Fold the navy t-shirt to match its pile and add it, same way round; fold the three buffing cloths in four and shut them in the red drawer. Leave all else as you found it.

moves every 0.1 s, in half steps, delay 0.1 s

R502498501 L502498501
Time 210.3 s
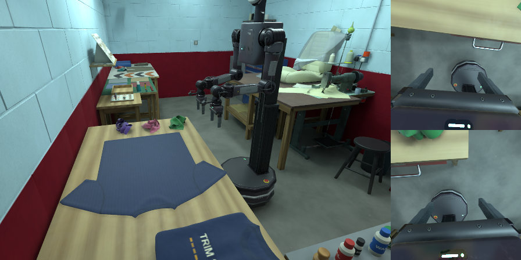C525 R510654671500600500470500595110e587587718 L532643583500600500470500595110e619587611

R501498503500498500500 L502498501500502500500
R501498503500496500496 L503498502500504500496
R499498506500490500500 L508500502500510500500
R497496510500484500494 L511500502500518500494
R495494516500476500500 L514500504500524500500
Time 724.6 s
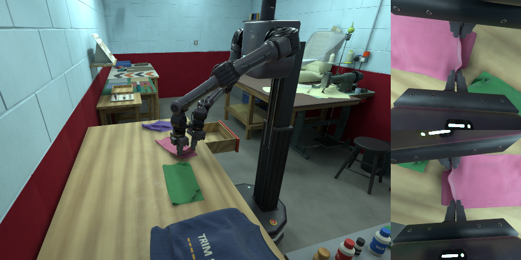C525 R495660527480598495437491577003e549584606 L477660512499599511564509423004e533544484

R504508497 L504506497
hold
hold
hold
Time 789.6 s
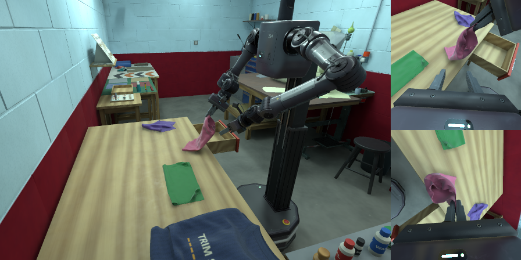C525 R515614541443582504418443505003e560578625 L535622508443565551567500574050e621533431

L504498502500500500500
hold
hold
L498496504500504500480
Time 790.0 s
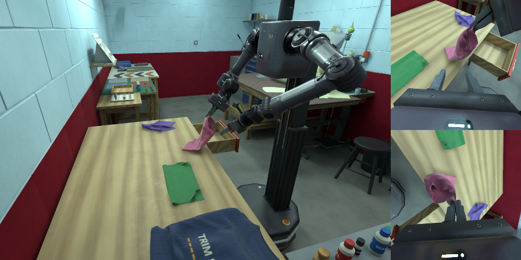C525 R515614541443582504418443505003e560578625 L535622508443564551567500575050e622533431

L496494505500510500500
L489488508502520501500
L484484510502528501500
L482484516502534501500
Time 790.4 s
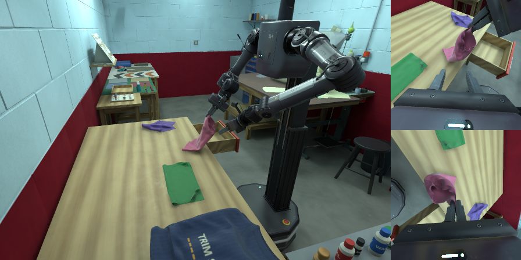C525 R515614541443582504418443505003e560578625 L534621508447564556572500569050e620533431

L482486520502536501500
L483490523502536501500
L484494525500536500500
L486496529500536500500
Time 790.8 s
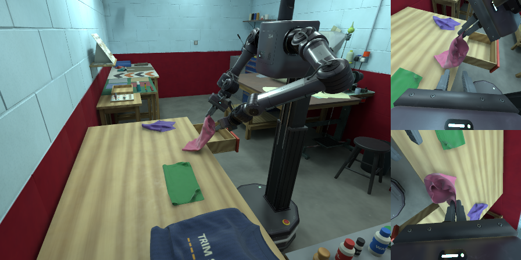C525 R515614541443582504418443505003e560578625 L530618512463563569588500548030e613535432

L487498533502536501500e434514518
L487502536502534501500e430512522
L486504535502530501500
L492504527500522500500
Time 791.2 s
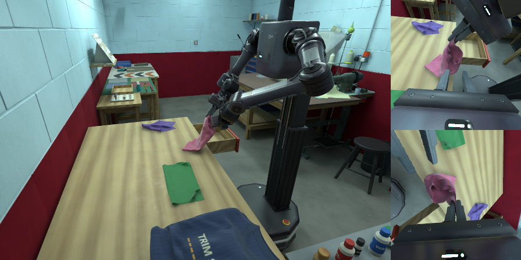C525 R515614541443582504418443506003e561579625 L526618519483562577597500522030e599539436

L498504519499514502500
L500500509499506502500
hold
hold
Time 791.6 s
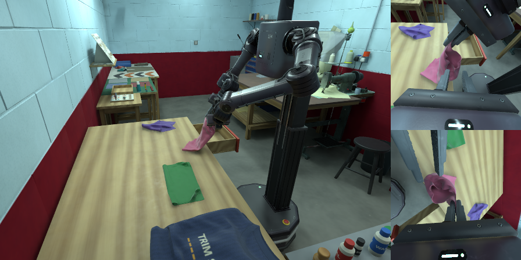C525 R515614541443582504418443505003e561578625 L524619523492561579599500510030e592540439

hold
L500504509500500500497
L499508515
L501514521
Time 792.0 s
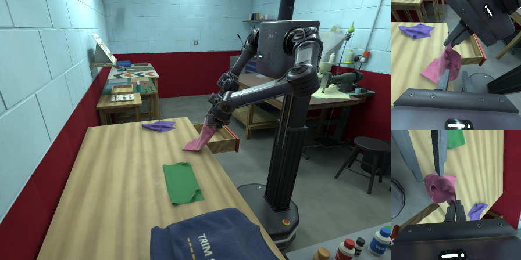C525 R515614541443582504418443505003e561578625 L524619523492561579599500510030e592540440

L502516525
L501518527
L498518528
L499514522
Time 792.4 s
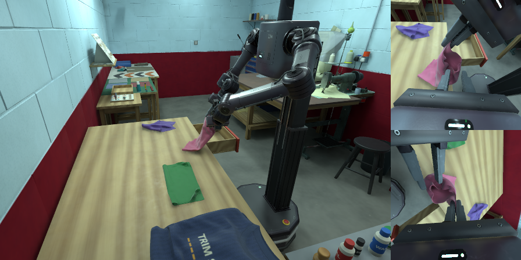C525 R515614541443582504418443505003e561578625 L524623528492561579599500510027e590543442

L501510516
hold
L502500505
L501498503
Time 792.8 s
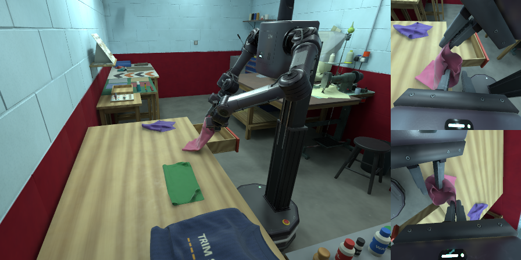C525 R515614541443582504418443505003e561578625 L524626531492561579599500510027e588545444

L501498503500500500473
hold
hold
hold
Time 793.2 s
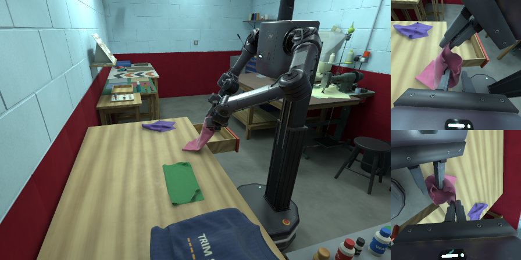C525 R515614541443582504418443505003e561578625 L524626531492561579599500510026e588545444

hold
hold
hold
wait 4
Re504504491
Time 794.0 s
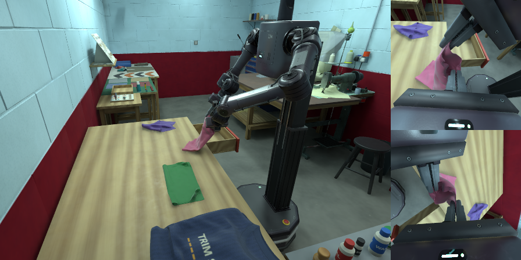C525 R515614541443582504418443505003e561578625 L524625531492561579599500510002e588545444

Re508506484
Re509508480
hold
R503498504499498497500e505506494 L503500499497498501500
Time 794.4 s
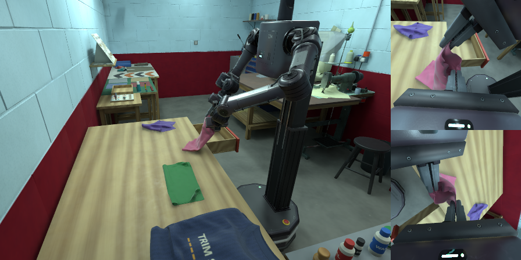C525 R515614541443582504418443506003e562579622 L524626531492561579599500510002e588545444

R504498506497496496500e506504501 L500498496496498503500
R505500509493496497500e505502509 L497498492495496506500
R504500511491494496500e506500520 L494496489492494512500
R505500513488490492500e511500529 L493492486491492515500
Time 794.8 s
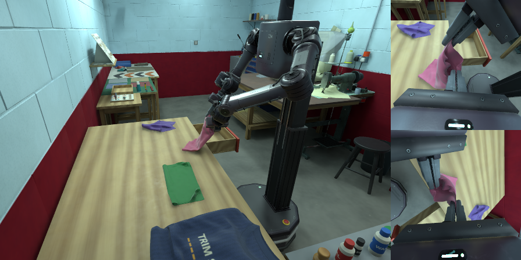C525 R516614542444583500417445505003e564580623 L523626529488563576599504513002e589545443

R506498516486486491500e512500535 L492488485487490518500
R503500517485486491500e513498537 L491486487486490520500
R501500516485486491500e514498535 L492482489486490520500
R501498516485486491500 L491476491488488521500
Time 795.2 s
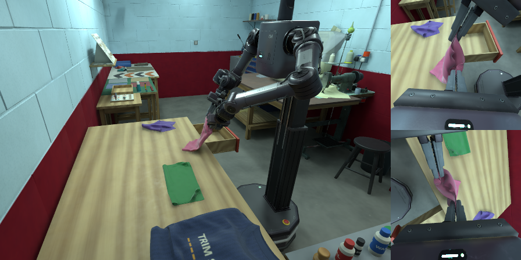C525 R516615545451586486413451502003e567580631 L521623526473567569596519519002e595543440

R499498515485486491500 L491474496488488521500
R499500515485486491500 L493472497486488520500
R499498517485486489500 L495470497486490520500
R498492519490486489500 L497466501488490507500
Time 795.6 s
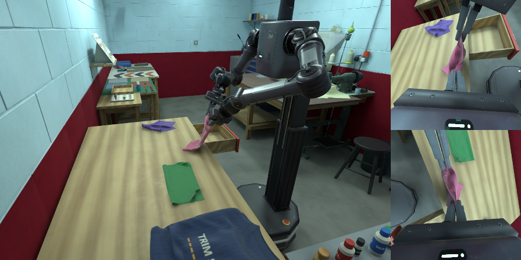C525 R516614548459587471410457498003e570579639 L519617524457569559590536524002e600540437

R497484516496486489500e481496489 L499462502489488495500
R495470515501484487500e422460506 L498452508490490489500
R490456517504484486500e378418529 L499442515489490486500
R487444523504486486500e376392539 L499436522490490484500
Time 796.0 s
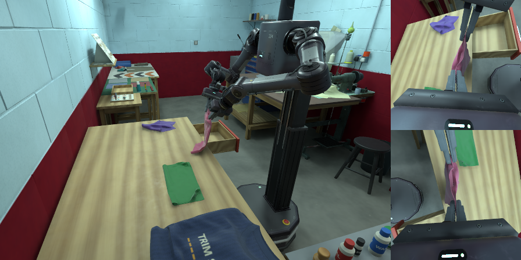C525 R515609551471589464407464488003e564576640 L518608525456574550590535528002e599538436

R486438524504488486500e398386534 L500432524492490485500
R491440520503488488500e427398523 L502438523491492487500
R493448514504490491500e449422514 L504448520491492491500
R496464509503494495500e470448508 L505464513495494496500
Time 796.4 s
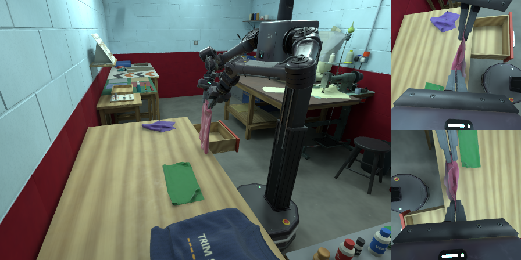C525 R512597555482592464406473479003e542553648 L518594530460582542591527532002e589534439

R497478505e484468506 L504478506497496496500
R499490502501498498500 L502488501
L502496501
R502498501
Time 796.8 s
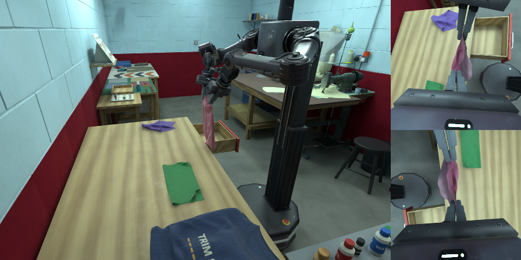C525 R511593556485592465406476477003e538545649 L518590531461583539590526534002e584532441

hold
hold
hold
L503498499
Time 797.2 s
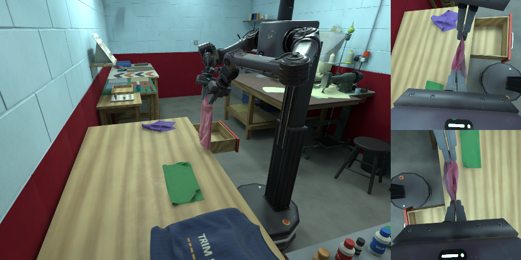C525 R511593556485592465406476477003e538545649 L518590531461583539590526534002e584532441

R503500499
L503498499
hold
hold
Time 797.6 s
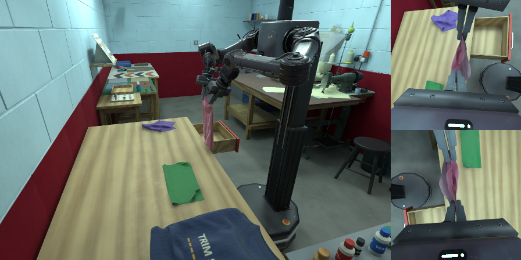C525 R511593556485592465406476477003e538545649 L518590531461583539590526534002e584532441

hold
R504498502
hold
hold
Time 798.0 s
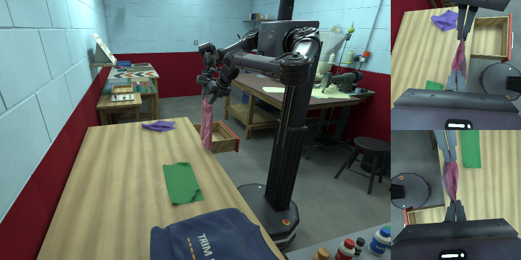C525 R511593556485592465406476477003e538545649 L518590531461583539590526534002e584532440

hold
hold
hold
hold
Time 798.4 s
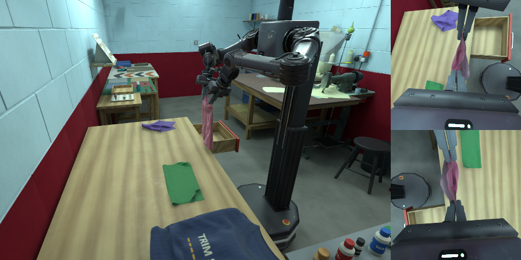C525 R511593556485592465406476477003e538545649 L518590531461583539590526534002e584532440

hold
hold
hold
hold
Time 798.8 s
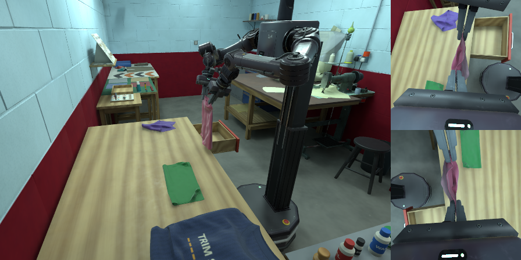C525 R511593556485592465406476477003e538545649 L518590531461583539590526534002e584532440

hold
hold
hold
hold
